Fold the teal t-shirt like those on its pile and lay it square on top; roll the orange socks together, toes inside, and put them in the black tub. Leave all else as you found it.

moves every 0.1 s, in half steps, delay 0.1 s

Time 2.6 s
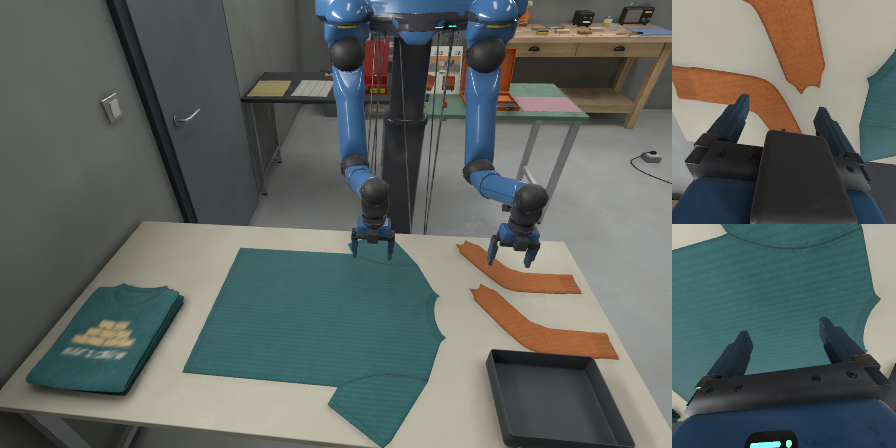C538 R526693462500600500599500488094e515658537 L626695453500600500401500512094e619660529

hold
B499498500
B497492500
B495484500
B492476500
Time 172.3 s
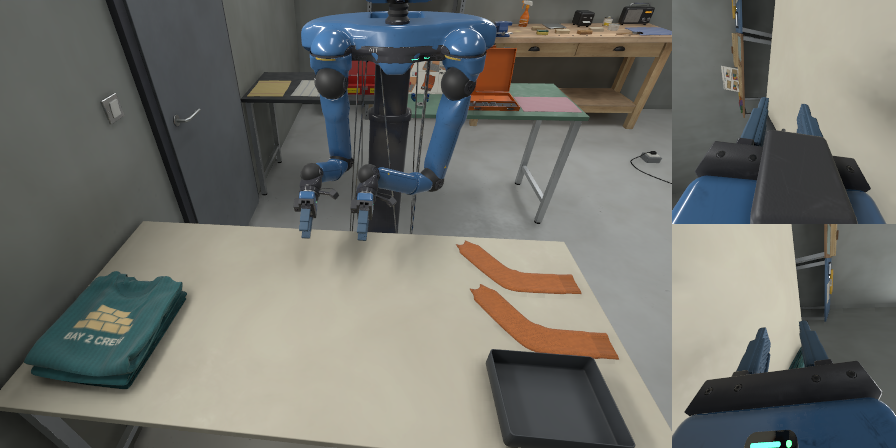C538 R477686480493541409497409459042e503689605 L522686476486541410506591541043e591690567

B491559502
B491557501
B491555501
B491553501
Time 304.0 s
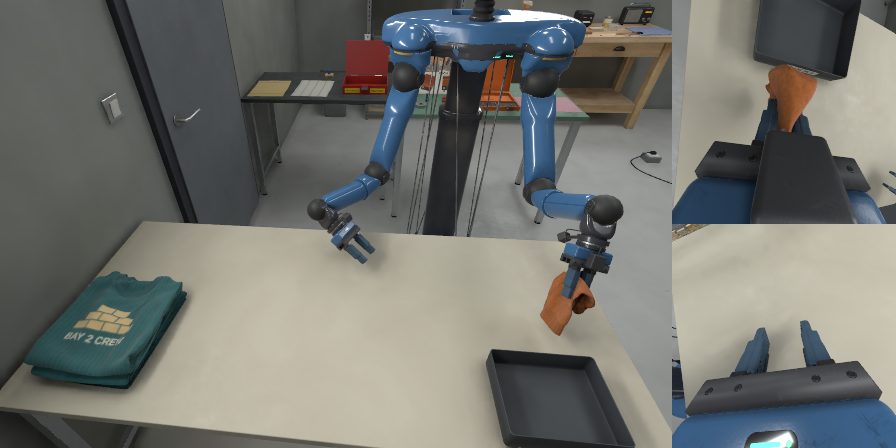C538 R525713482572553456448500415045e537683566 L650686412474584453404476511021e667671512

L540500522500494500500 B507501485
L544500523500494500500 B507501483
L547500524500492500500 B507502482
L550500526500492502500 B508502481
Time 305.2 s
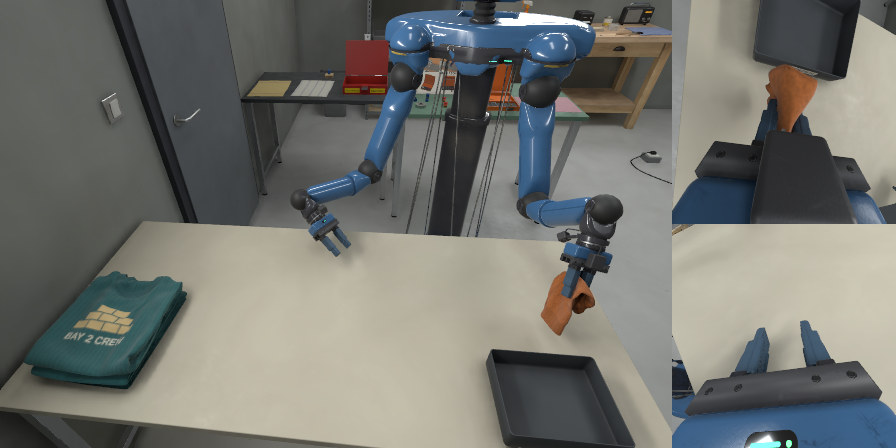C538 R503713490563553443433500426045e531683571 L650686412474584453404476510021e663680507

L562500533500490500500 B510502476
L562498531502492499500 B510502476
L562500533502492499500 B510502476
L562500530500490500500 B510502477
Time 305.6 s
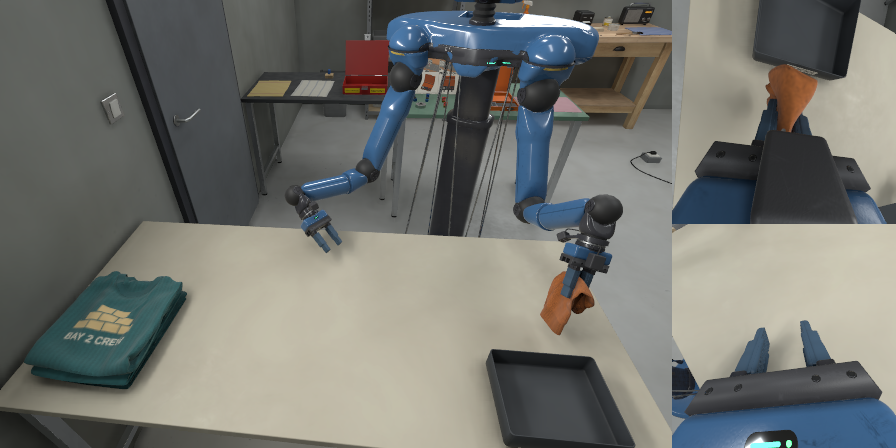C538 R495713495559553439428500431045e529683573 L650686413474584453404476511021e660683505

L559500528500490500500 B509502478
L556498529500490500500 B509502478
L555500529500492500500 B509502478
L553500527500492500500 B509501480
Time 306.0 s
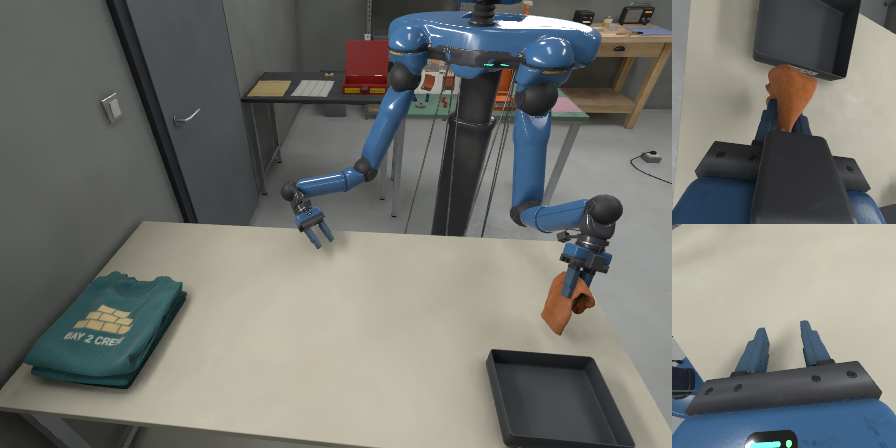C538 R488713499554553435423500436045e527683575 L649686413474584453404476510021e657685503

L550500526500492500500 B508501481
L546500525500492500500 B507502482
L543498522500494500500 B507502483
L542500520501494502500 B507501484
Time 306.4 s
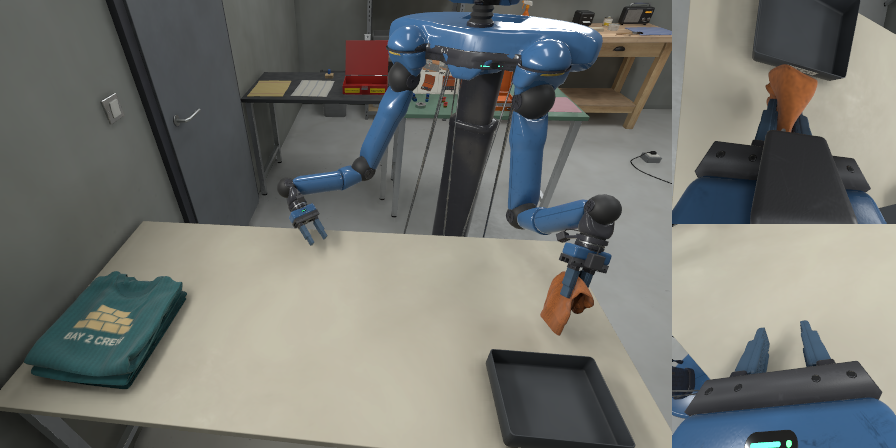C538 R482713504550553432420500441045e525683577 L649686413474584452404476511021e654687502

L537500518501494502500 B506501486
L531500517502494499500 B505501488
L528500515 B504501489
L524498512500496500500 B504501490
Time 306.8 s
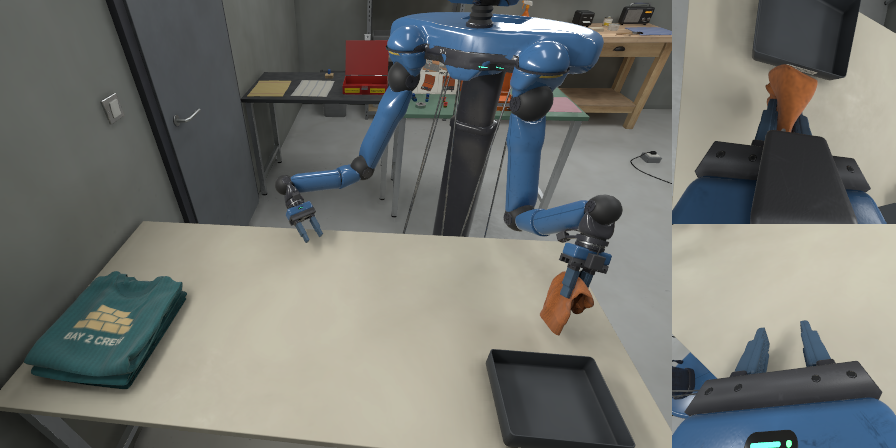C538 R478713507547553430417500444045e524683579 L649686413474584453404476511021e651687501

L522498509 B503501492
L518500507500498500500 B503501494
L509500506500498500500 B502500496
L505500504
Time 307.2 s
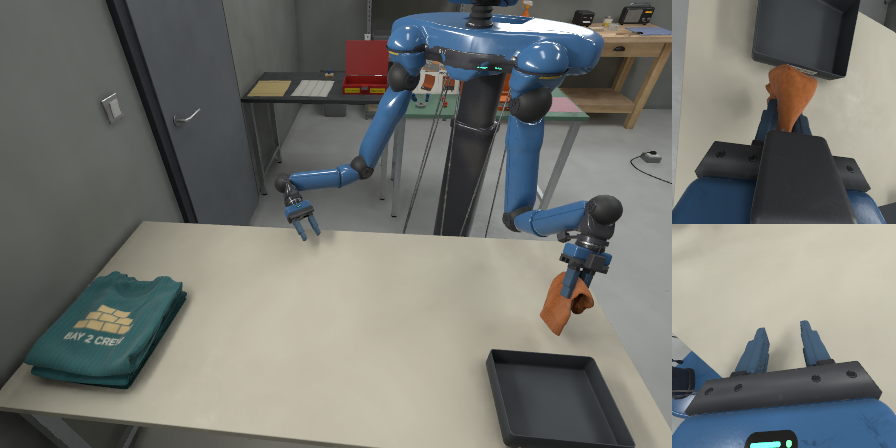C538 R476713509546553429416500446045e524683580 L649686412474584453404476511021e650688500

hold
hold
hold
hold
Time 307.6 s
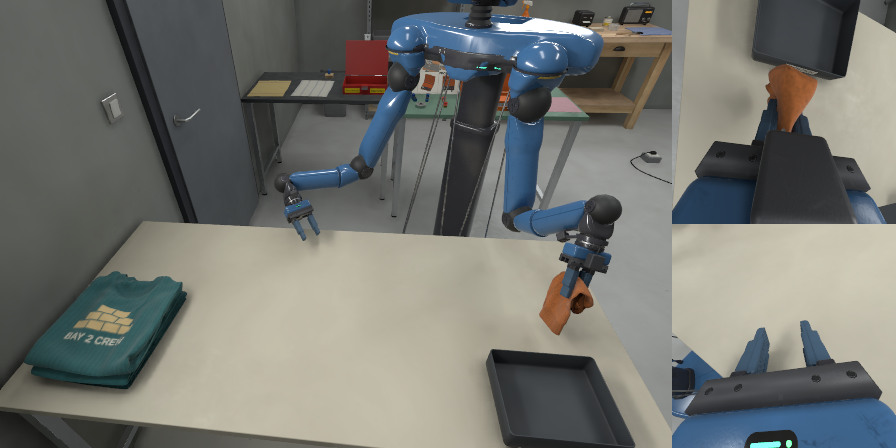C538 R476713509546553429416500446045e523683580 L649686413474584453404476511021e649688500

hold
hold
hold
hold
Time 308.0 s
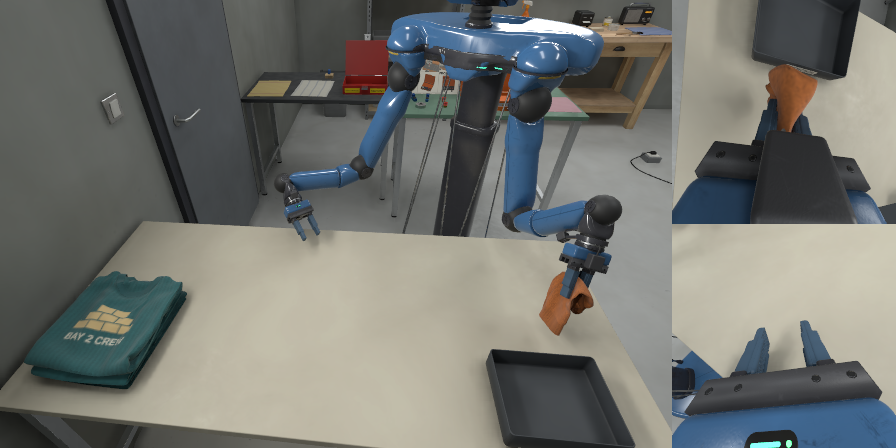C538 R476713509546553429416500446045e523683580 L649686413474584453404476511021e649688500

hold
hold
hold
L499492486500500497500
L498484471502500496500
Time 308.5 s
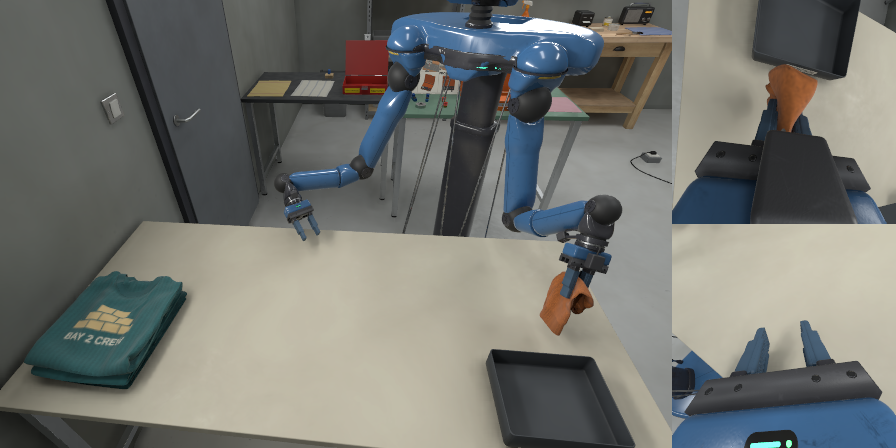C538 R476713509546553429416500446045e523683580 L649686413474584453404476511021e649688500

L497482464502500496500
L496484462501500494500
L497484460501500494500
L497484460501500494500
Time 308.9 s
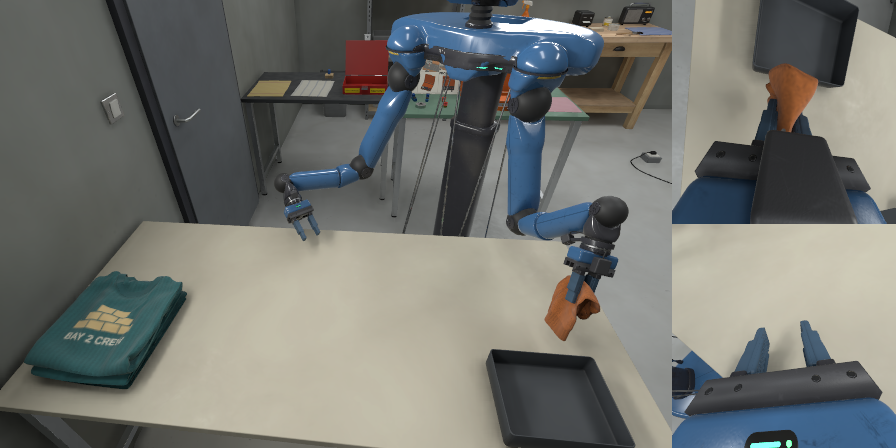C538 R476713509546553429416500446045e523683580 L648683405477586454403480511021e650685492

L497484457501500492500
L496486455501500492500
L496490455502500493500
L497492454502500493500
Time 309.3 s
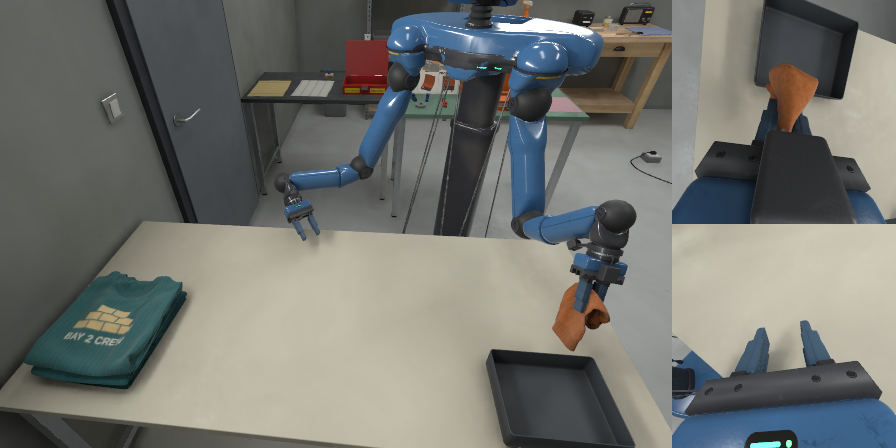C538 R476713509546553429416500446045e523683580 L647680396482587455402485511021e649681482

L496496450501500492500
L496498450503500490500
L497500447504500489500
L494504444504500489500
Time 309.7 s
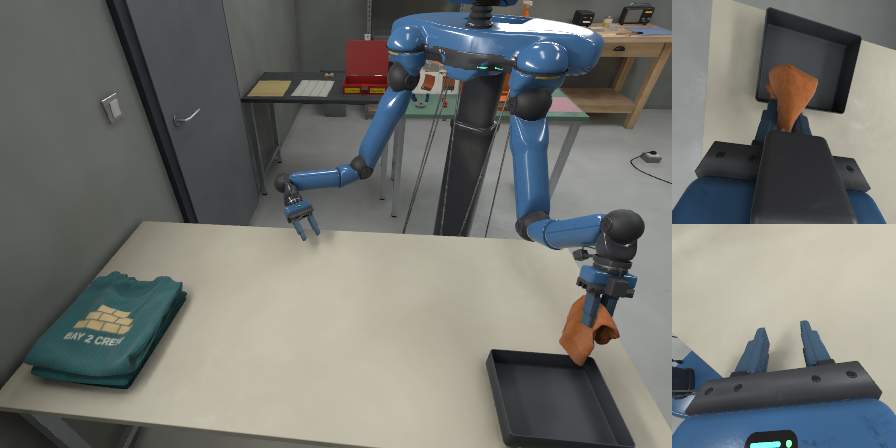C538 R476713509546553429416500446045e523683580 L647679385487589457401491511021e648675473

L496508442504500489500
L496510445504500489500
L495512448505500486500
L496516452505500486500
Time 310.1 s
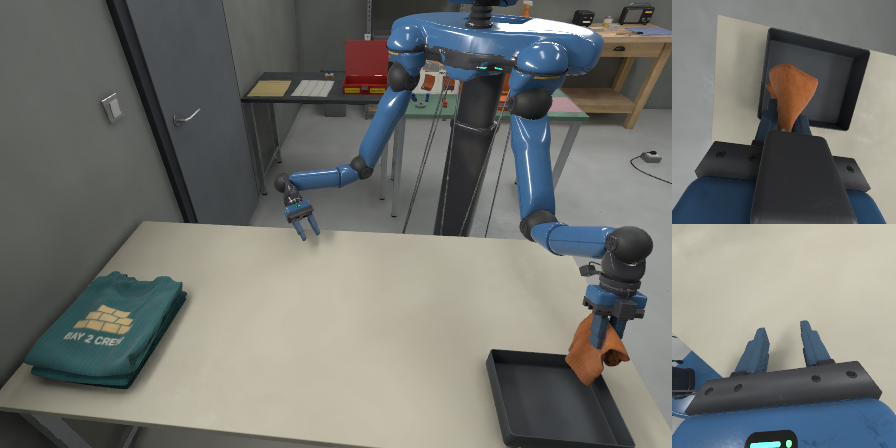C538 R476713509546553429416500446045e523683580 L646681372494592461401499511021e646668464

L496520462504498489500
L496526472503498490500
L493540478503500490500
L491552482503500490500
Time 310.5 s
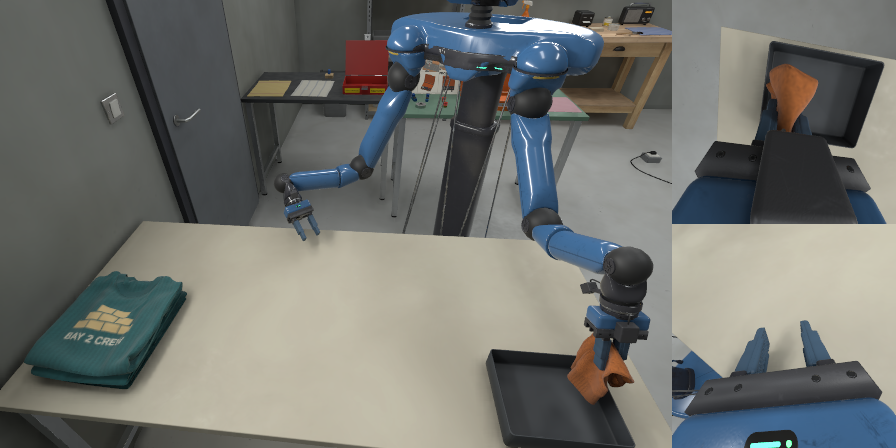C538 R476713509546553429416500446045e523683580 L645686363503593464401507511021e643662458

L489556486501500492500
L484552492501500494500
L476542501501500502500
L468534504501500507500
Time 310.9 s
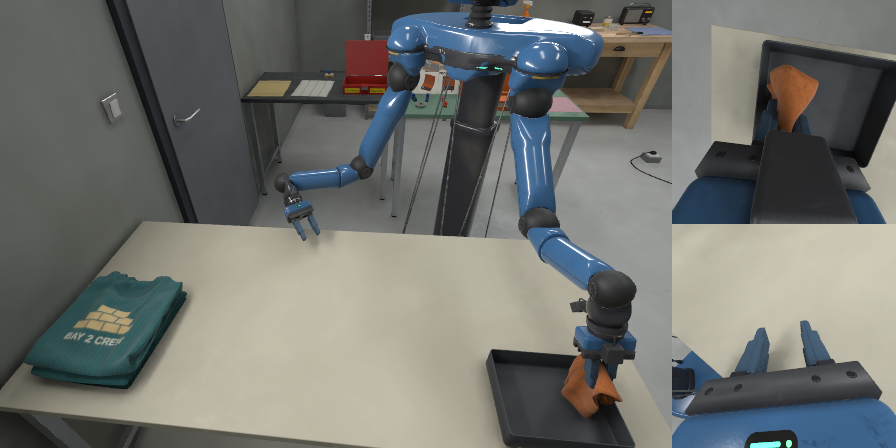C538 R476713509546553429416500446045e523683580 L642698360508594466401513511021e640662458

L464528505500500510500
L461524505501500512500
L465522504501500512500
L472522504503500513500
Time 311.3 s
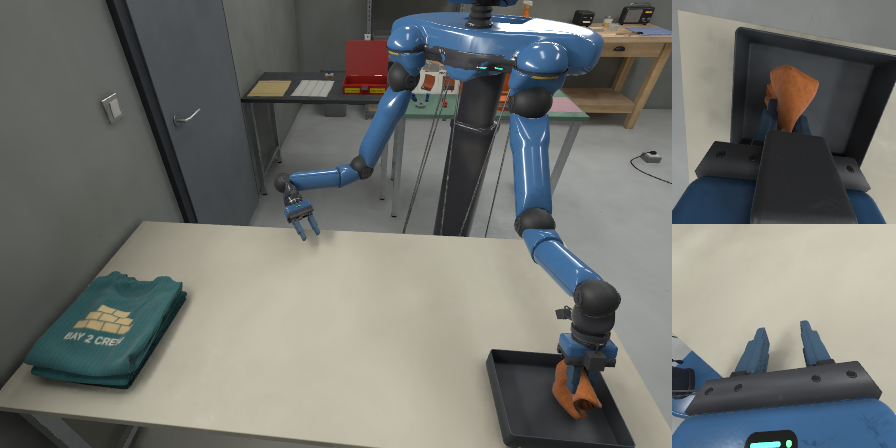C538 R476713509546553429416500446045e523683580 L634704361502594467401506511021e638663459

L475520504504500515500
L478516502504498515500
L481514502503500513500
L486510501501500512500
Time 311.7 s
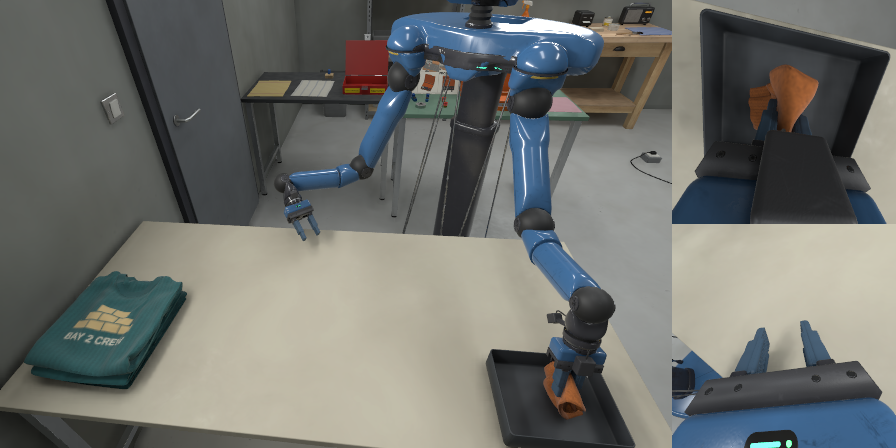C538 R476713509546553429416500446045e523683580 L628709362492595469401495510021e638663459

L491508502502500509500
hold
hold
hold
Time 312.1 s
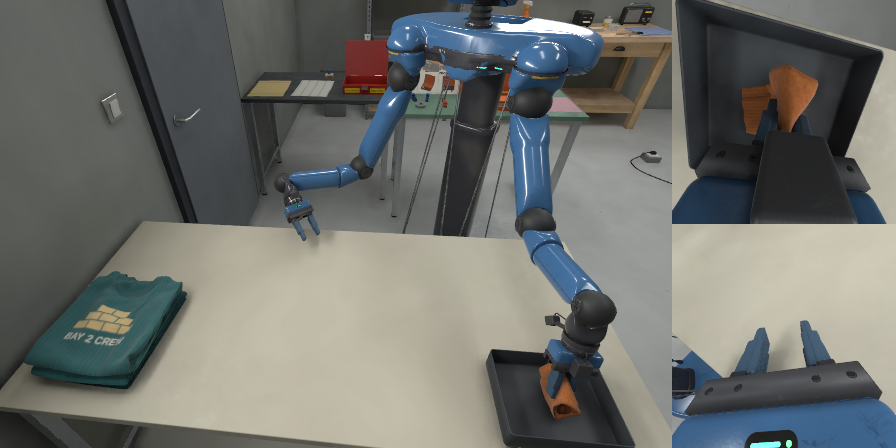C538 R476713509546553429416500446045e523683580 L626711362487595471401489511021e639663459

hold
L498502501499500506500
L496506501501500512500
L493508501502500516500
L493508501502500519497
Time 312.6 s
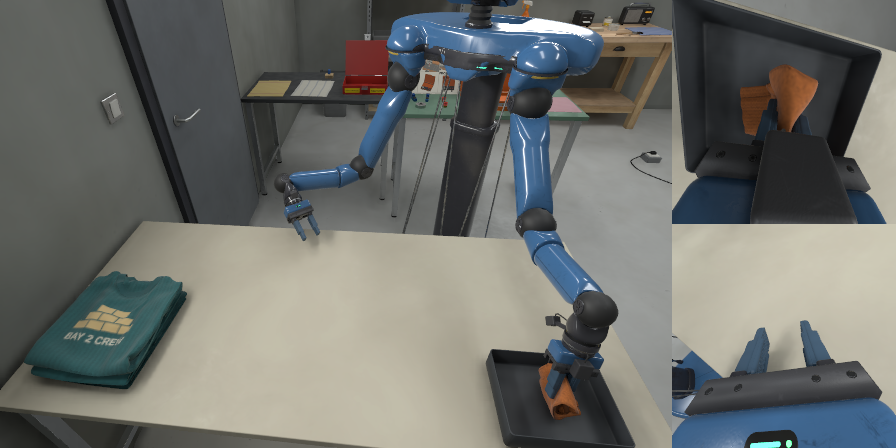C538 R476713509546553429416500446045e523683580 L626712362483594471402485511021e640663459

L493510501502500522500
L493510501501500524500
L493510501501500524500
L494512502502500526500
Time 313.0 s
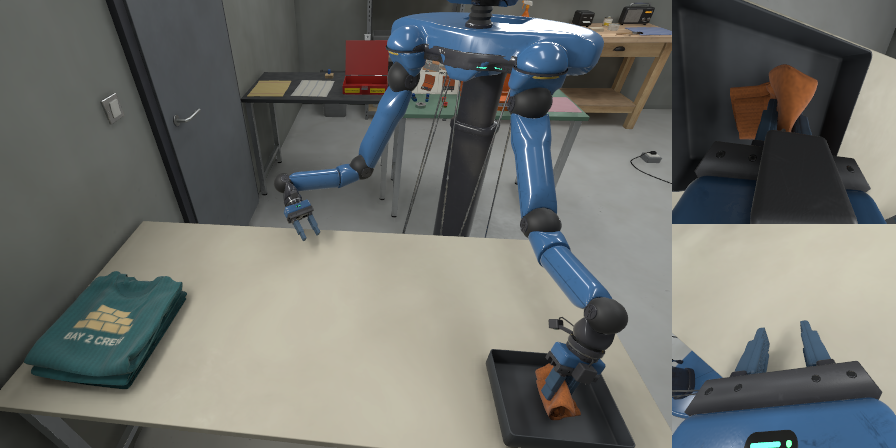C538 R476713509546553429416500446045e523683580 L624714362468591472405470511021e643663458

L496512501504500528500
L497510500502500526500
L497508500501500524500
L498506501503500523497
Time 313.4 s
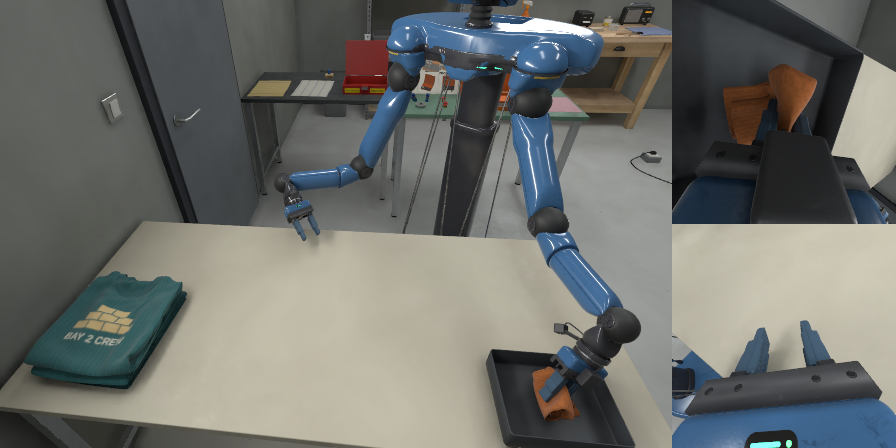C538 R476713509546553429416500446045e523683580 L623717362451583474413452510020e647661457

L498506501502500519500
L498506501501500514500
L500502500502500509500
hold
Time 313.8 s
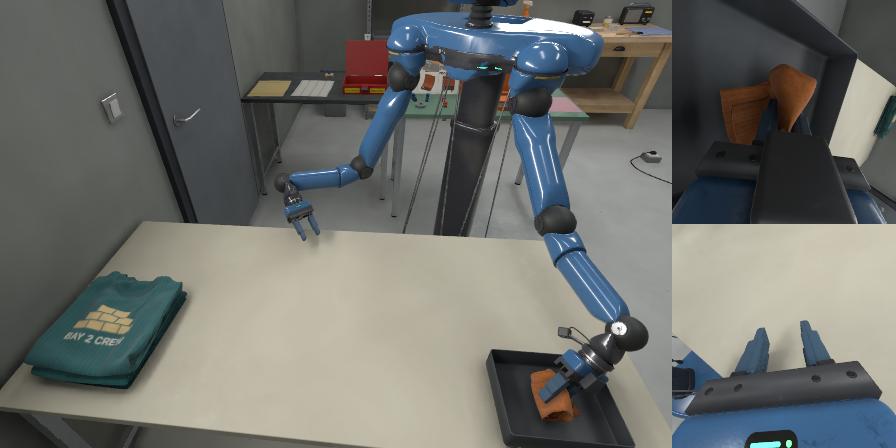C538 R476713509546553429416500446045e523683580 L622718362440576475421440509020e650658455

hold
L498500501
hold
hold
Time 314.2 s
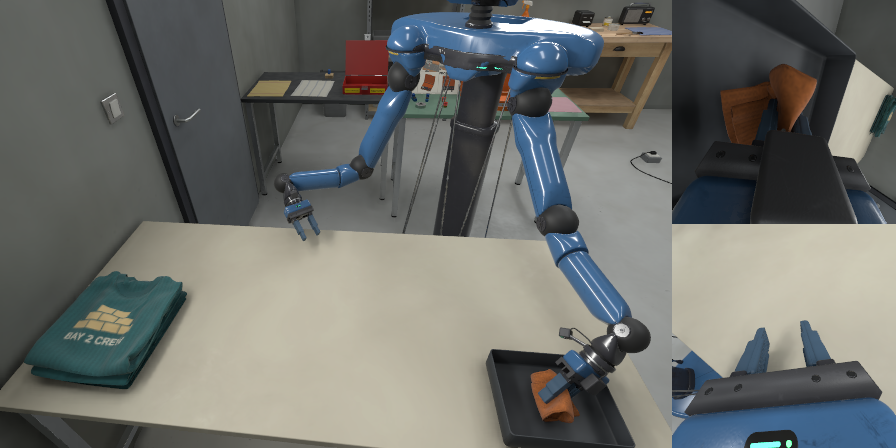C538 R476713509546553429416500446045e523683580 L622718362439575476421439509020e650657454

hold
L502498499500500500508
L503496500500500500517
L504494499499500496500
L507494499500500490518
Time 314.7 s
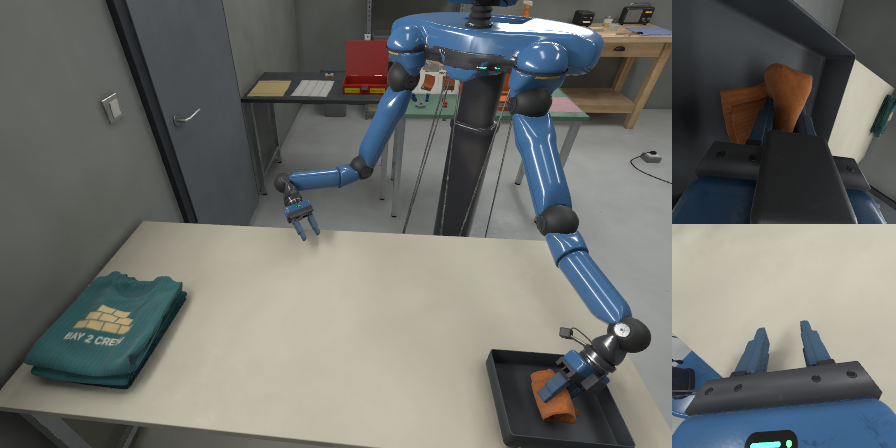C538 R476713509546553429416500446045e523683580 L623718362439576476421439509036e650657454

L507494499499500486500
L507498499497500482509
L509498498498500481500
L510496497498500481510
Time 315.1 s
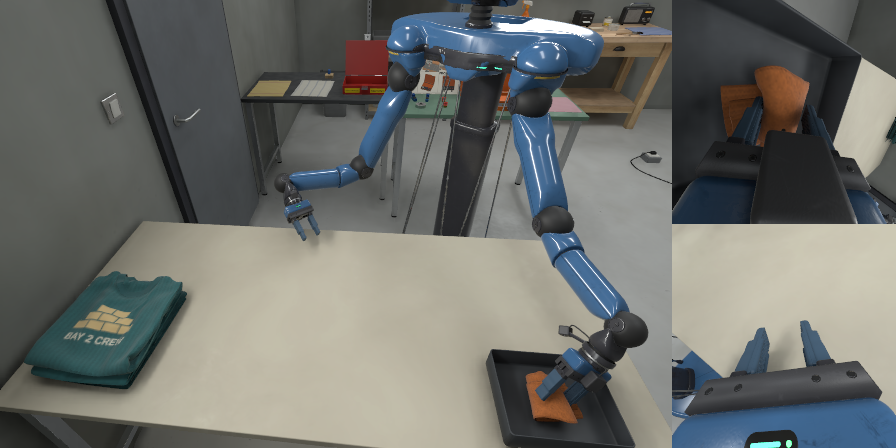C538 R476713509546553429416500446045e523683580 L624717362448582474415449510056e649659456

L510496497499500483500
L510498500499500483510
L510498500497500482500
L509498498497500482509
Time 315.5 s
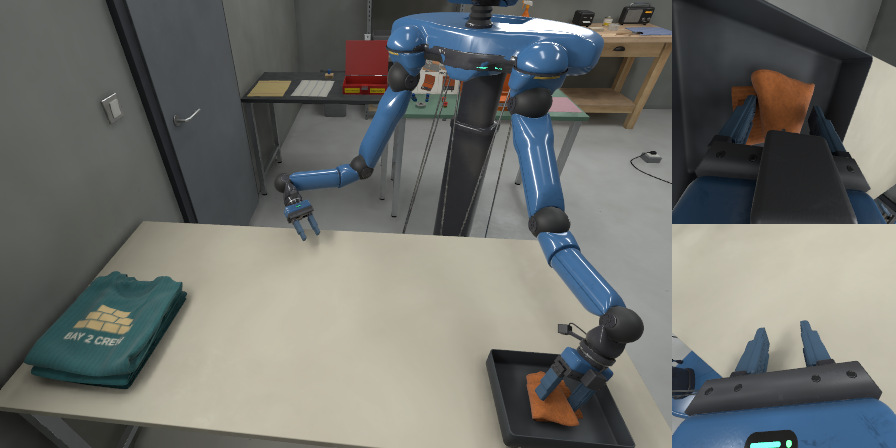C538 R476713509546553429416500446045e523683580 L626716361460588473408461510076e646660456

L506496498498500484500
L504494499499500486506
L504494499500500487500
L504490499500500490500
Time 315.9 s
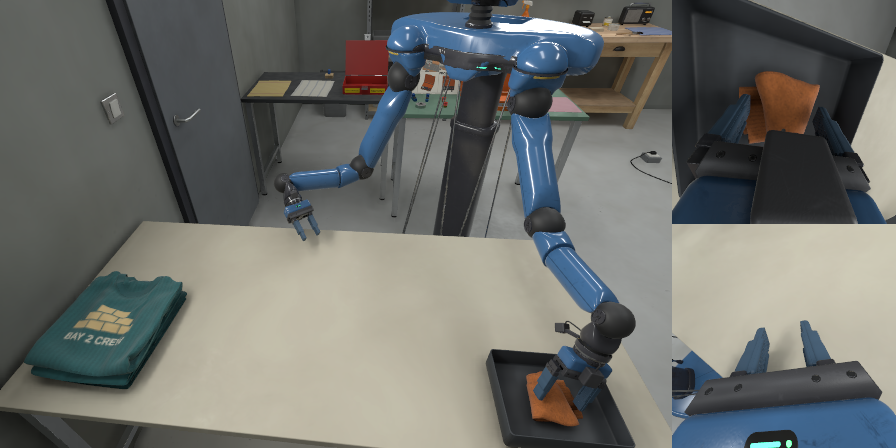C538 R476713509546553429416500446045e523683580 L628716361470591472404472511092e644661457

L504482502498500494500
L504478505496500495500
L502474506496500495500
L501470507498500494500
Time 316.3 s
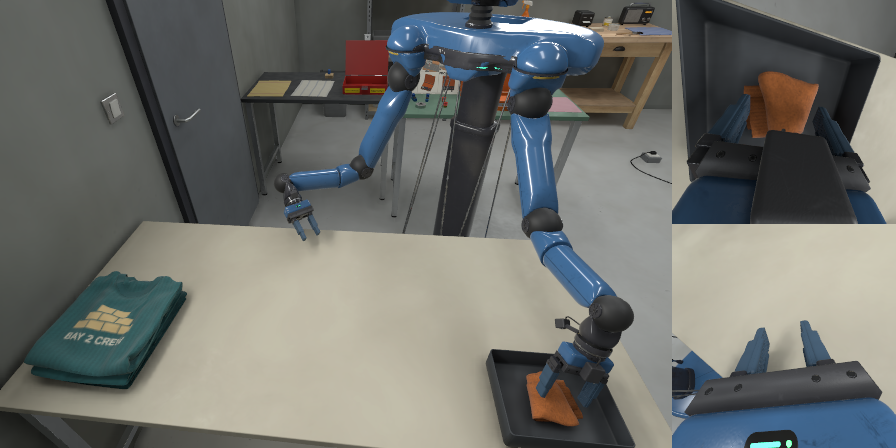C538 R476713509546553429416500446045e523683580 L629712361475592470403477511092e643663458

L502466509498498494500
L501466512495498494500
L500466513495500494500
L500468513498500494500
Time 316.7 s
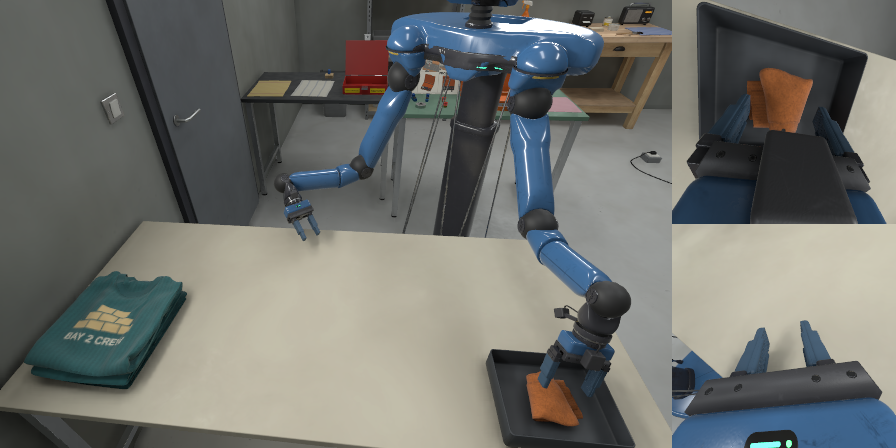C538 R476713509546553429416500446045e523683580 L629705364480592467402482511092e642665461

L499474511499500496500
L499482508498500497500
L499490506
hold
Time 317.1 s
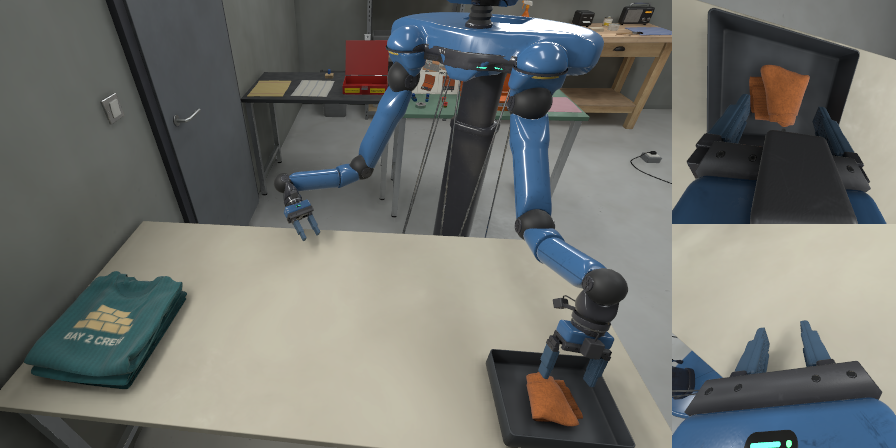C538 R476713509546553429416500446045e523683580 L629699366483592466402486511092e641667463

L500498500
hold
R500498500500500500504 L500496500
R501496502 L499488508499500498500
R500492503500500500509 L501478517495502496500
R501488504 L501472527492502496500
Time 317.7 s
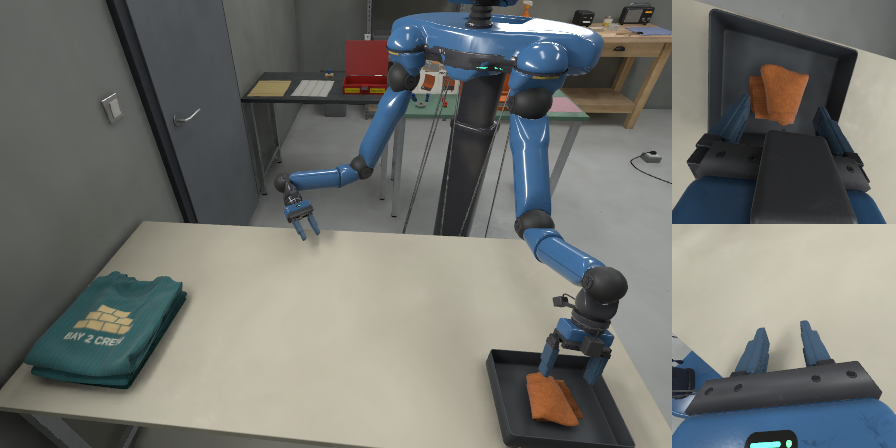C538 R476712509546553429416500446045e524683580 L629698366483592465402486511092e641667463

R501484504500500500515 L499468531492502496500
R502482506 L500468536494502495500
R501480507500500500507 L499470538492502496500
R501478507 L497478545490504497500
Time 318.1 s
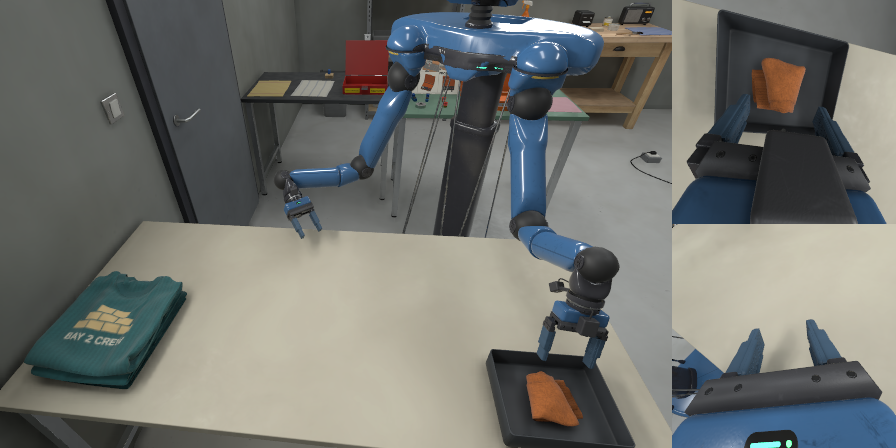C538 R476709510546553429416500446060e524683580 L629691373486591460401490513092e640672469

R499476506500500500507 L495482549492506499500
R502476506 L495484552492506499500
R502476506500500500506 L494486555492506499500
R501478507 L491490557492508499500
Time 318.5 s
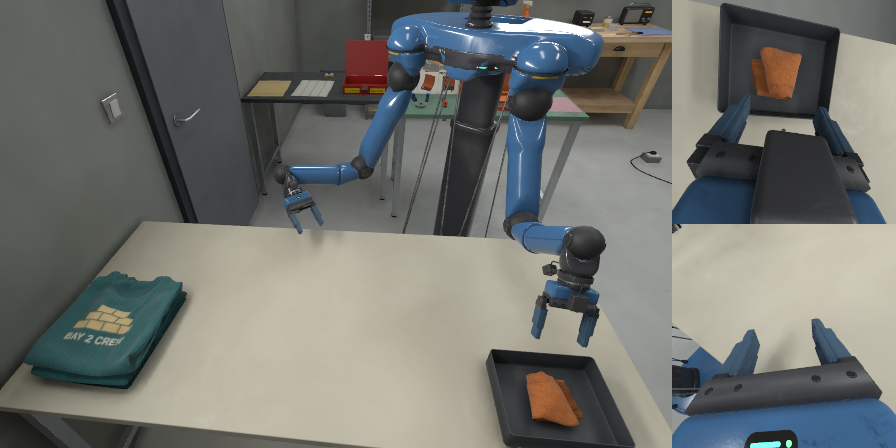C538 R476704511545553429416500446074e524683580 L628687384485588454402493518092e640678478

R501476507500500500506 L491490557492508499500
R502478506 L490492556492506499500
R501480504499500498505 L490494553492506499500
R501482504 L491496550493506501500
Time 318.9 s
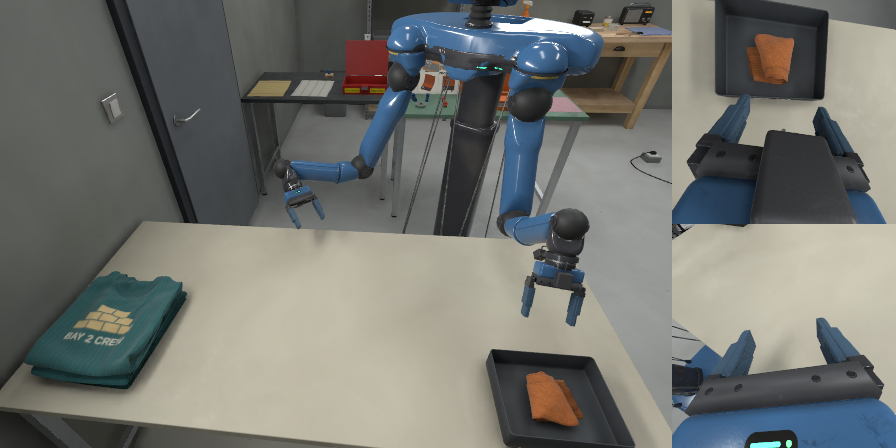C538 R476700513545554429416500446086e524683581 L626685396483584449403495523092e640684489

R501484504500500500503 L491496547493506501500
R501486504 L492498542494504499500
R500488503 L494500535497502500500
L497500520498502501500
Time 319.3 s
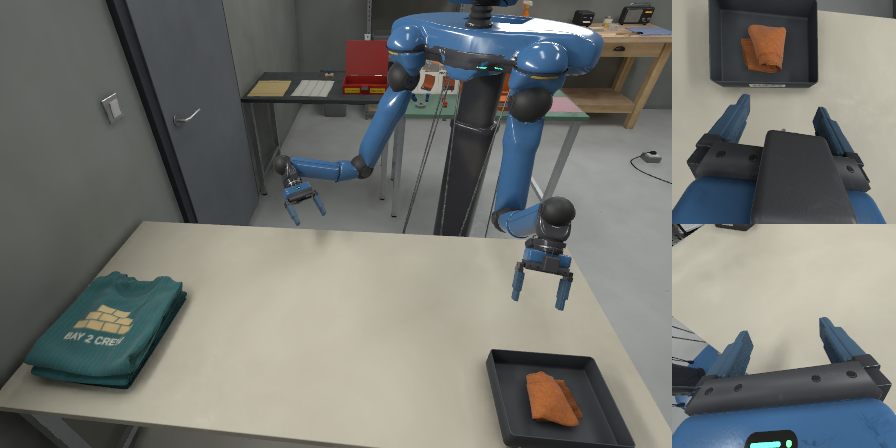C538 R476696514545553429416500446094e523683581 L624684407482581445404497527092e641688500

hold
hold
hold
L500500500
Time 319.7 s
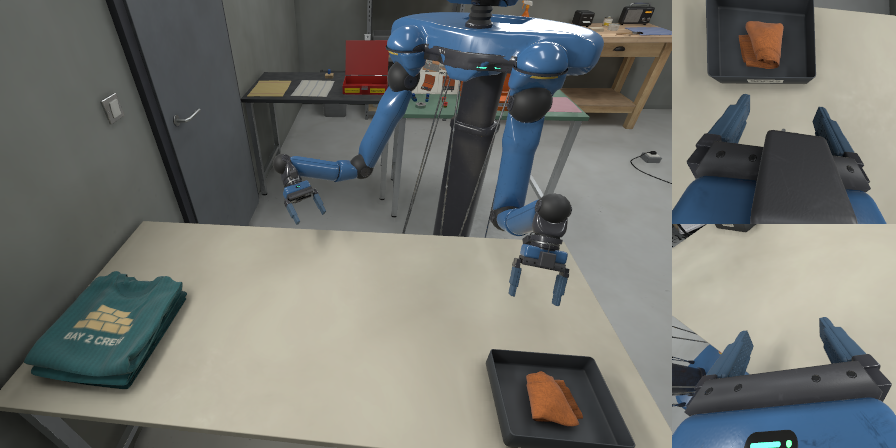C538 R476695514546553429416500446094e523683581 L624684409481581444404496528092e641689502

hold
hold
hold
hold
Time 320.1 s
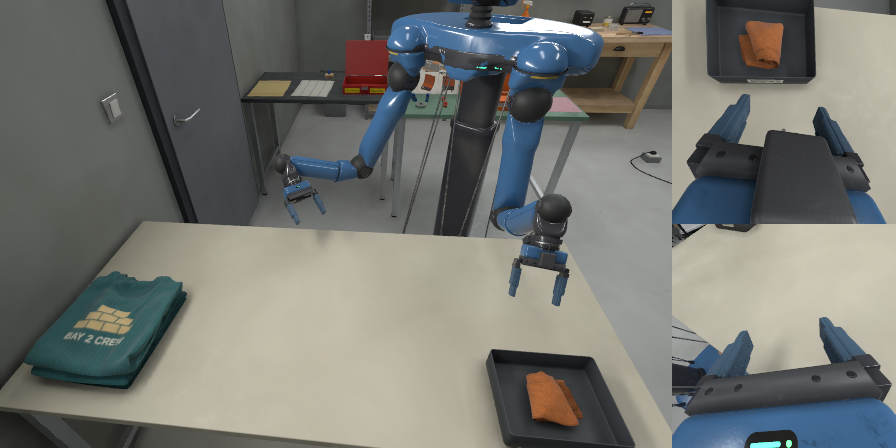C538 R476695514546553429416500446094e523683581 L624684409481581444404496528092e641689502

hold
hold
hold
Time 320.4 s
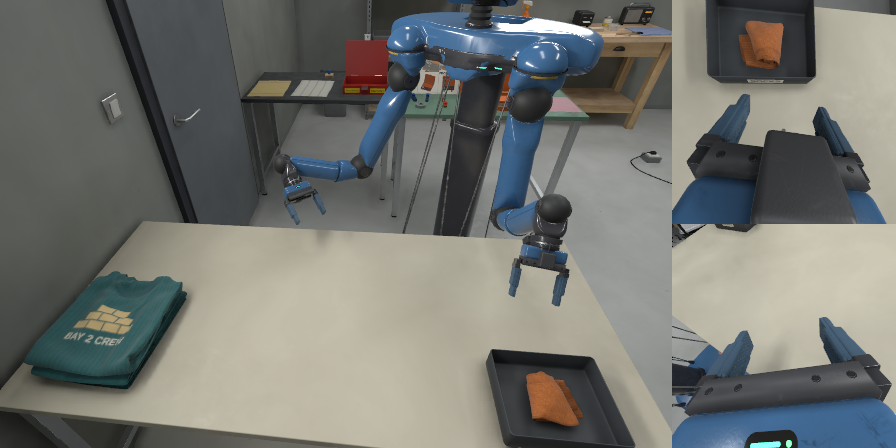C538 R476695514546553429416500446094e523683581 L624684409481581444404496528092e641689502

hold
hold
hold
hold
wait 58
done
